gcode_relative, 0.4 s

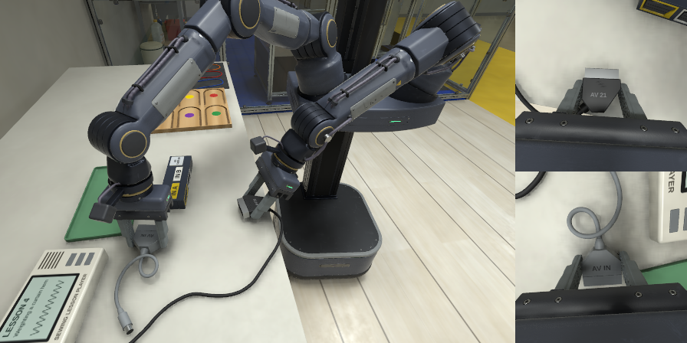R 555 -593 828, 13 -1 -99, -5 -100 0, 53. L 460 -381 825, 14 -52 -84, -97 -26 0, 51. Camera 890 -399 1284, -76 5 -64, 4 100 2

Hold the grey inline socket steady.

T1 G91 G1 X-18.0 Y32.1 Z5.4 A0.1 B0.0 C-20.6 S43.3
T2 G91 G1 X-7.5 Y16.2 Z6.7 A-3.9 B-1.2 C0.7 S41.1
